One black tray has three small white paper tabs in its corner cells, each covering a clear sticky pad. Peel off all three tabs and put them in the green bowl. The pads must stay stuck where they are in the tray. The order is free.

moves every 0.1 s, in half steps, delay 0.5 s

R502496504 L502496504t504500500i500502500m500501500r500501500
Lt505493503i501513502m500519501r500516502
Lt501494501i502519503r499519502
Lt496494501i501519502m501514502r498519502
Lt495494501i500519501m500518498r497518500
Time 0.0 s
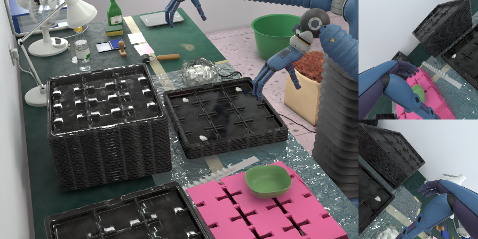C534 R493708720500600500404500471116t515473639i523611642m506611642r489611637e546714832 L561714587500600500596500529116t515527639i523389642m506389642r490388637e674733551

Lt497494502i499517499m499518497r497518499
Li499514498m499518496r499518498
Lt500495502i499508498m499517495r501517496
Lt500495501i499504498m500516494r502517495
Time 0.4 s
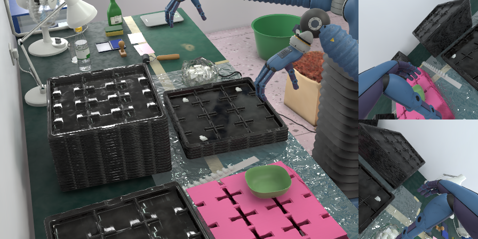C534 R492708720500600500404500470116t515473639i523611642m506611642r489611637e546714832 L561714587500600500596500529098t517520641i525407645m506407643r488407640e674733551

Lt501491500m500516493r502516494
Lt501490500m500515492r502516493
Lt502487500m500514491r501515492
Lt502481501m500513490r501514491
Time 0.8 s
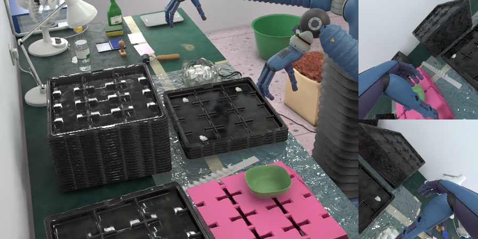C534 R492708720500600500404500471116t515473639i523611642m506611642r489611637e546714832 L561714587500600500596500530072t514515643i523426643m505429639r486430637e674733551

Lt503479501m500512489r501513490
Lt503477501m500512489r502512490
Lt503476500m500511489r502511489
L502492505m500510488r502510489
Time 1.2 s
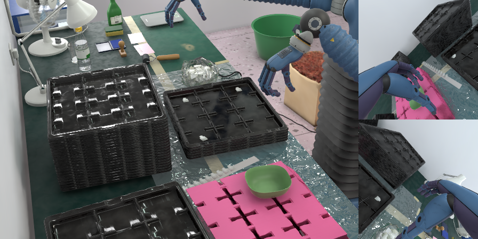C534 R492708720500600500404500471116t515473639i523611642m506611642r489611637e546714832 L561714587500600500596500530050t515503643i523428642m505450629r489451629e674733551

Lm499509487r501510488
Lm500507489r500509488
Lr500507488
Lm500502498r500504491
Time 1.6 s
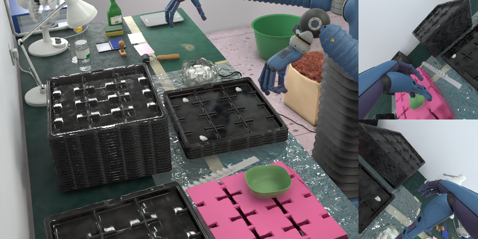C534 R492708720500600500404500471116t515473639i523611642m506611642r489611637e546714832 L561714587500600500596500530014t519476645i523428642m505466615r491467615e674733551

Lr500501493
R501498517 L501494517500504500500r500499494
R502498539 L499494538500508500500r500499495
R502496565 L494496562498514501500r500499497
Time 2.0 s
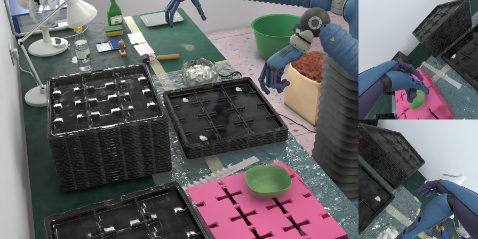C534 R492708720500600500404500471116t515473639i523611642m506611642r489611637e546714832 L561714588500600500596500529000t520466644i523428642m505475601r492479600e674732551

R503496582 L492496580497520499500
R501498596 L490496592499526498500
R501498607 L488494597501532497500
R503496610 L487496595499536498500
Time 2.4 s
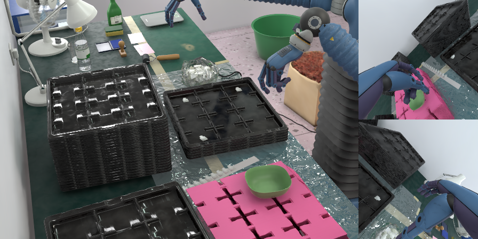C534 R492708723500600500404500471116t515473639i523611642m506611642r489611637e547714835 L561714591500600500596500527000t520466644i523428642m505476601r492480591e672733552

R503496610 L488496591499536498500e444504522
R502496600 L489496584501536497500
R502496589 L489496579501536497500
R503498566 L488496577499536498500
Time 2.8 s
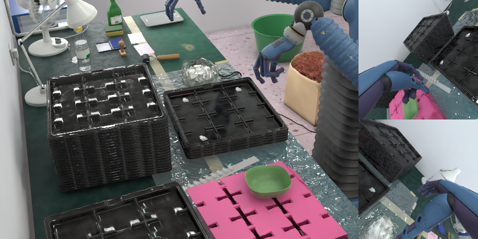C534 R492708742500600500404500471116t515473639i523611642m506611642r489611637e553716851 L559714609501600499600499509000t520466644i523428642m505476601r492479590e662734555

R501498548 L487496576499536498500
R502496525 L487496574499536498500
R502494510 L489498573501536497500
L489496573501536497500
